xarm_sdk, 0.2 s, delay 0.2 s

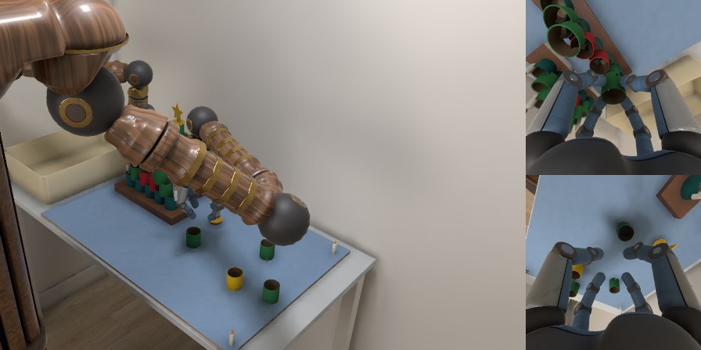R 508 -108 169, 4 1 -100, 99 -15 3, 55, tips 0 -37 178, 38 0 178, 0 38 179, -37 0 178. L 567 264 199, 3 17 -99, -99 -14 -6, 40, tips 0 30 178, 31 0 178, 0 -29 178, -30 1 178. Base. Camera -380 -985 1021, 69 52 -50, 63 -77 7
right.set_servo_cartesian([507.5, -108.3, 169.4, 178.0, -0.8, 81.6])
right.set_gripper_position(241)
right.move_thumb(0.0, -37.4, 178.1)
right.move_index(37.8, -0.1, 178.4)
right.move_middle(-0.2, 37.5, 178.6)
right.move_ring(-37.4, 0.3, 178.4)
left.set_servo_cartesian([566.9, 263.8, 199.2, -176.8, 9.1, -81.2])
left.set_gripper_position(175)
left.move_thumb(0.0, 30.5, 178.0)
left.move_index(31.5, 0.3, 178.2)
left.move_middle(0.2, -29.5, 178.2)
left.move_ring(-29.6, 0.5, 178.0)
base.move(0.0, 0.0, 0.0)

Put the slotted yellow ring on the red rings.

right.set_servo_cartesian([487.4, -188.0, 140.7, 179.2, -0.2, 65.8])
right.set_gripper_position(240)
right.move_thumb(0.0, -37.5, 178.1)
right.move_index(38.0, -0.1, 178.4)
right.move_middle(-0.2, 36.9, 178.5)
right.move_ring(-37.5, 0.4, 178.4)
left.set_servo_cartesian([575.5, 256.0, 187.2, -176.6, 9.5, -75.0])
left.set_gripper_position(111)
left.move_thumb(0.0, 27.1, 177.2)
left.move_index(26.2, 0.0, 176.2)
left.move_middle(0.1, -23.9, 176.3)
left.move_ring(-23.9, 0.3, 175.9)
base.move(0.0, -0.1, 0.0)
